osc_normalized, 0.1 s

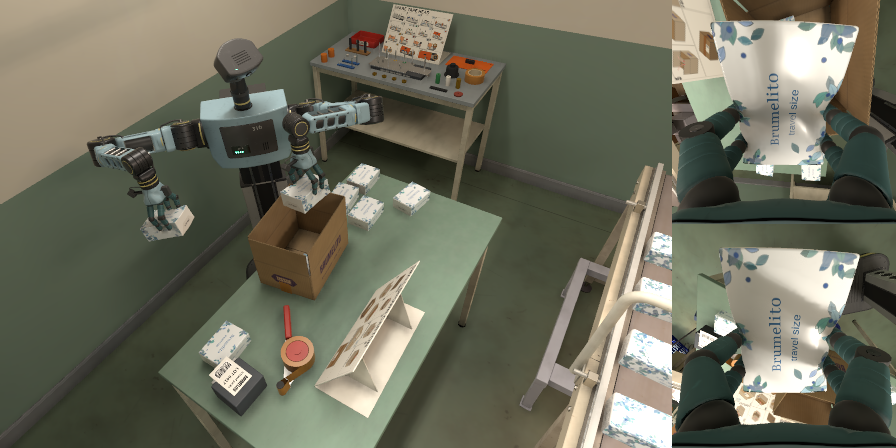R 411 -298 350, 16 12 -98, -95 29 -12, 71, tips 18 -41 131, 19 46 131, -19 46 131, -19 -45 131. L 400 176 380, 13 4 -99, -75 -65 -13, 69, tips 18 41 131, 19 -44 131, -19 -44 131, -19 43 131. Base. Camera 1532 108 1338, -69 9 -72, 19 98 -6

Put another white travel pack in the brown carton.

[0.000, 0.000, 0.000, 0.000, 0.000, 0.000, 0.01, 0.000, 0.000, 0.000, 0.000, 0.000, 0.000, 0.000, 0.000, 0.000, 0.000, 0.000, 0.000, -0.044, 0.044, -0.084, 0.008, 0.006, 0.082, 0.05, 0.000, 0.000, 0.000, 0.000, 0.000, 0.000, 0.000, 0.000, 0.000, 0.000, 0.000, 0.000, 0.000, 0.000, 0.000]
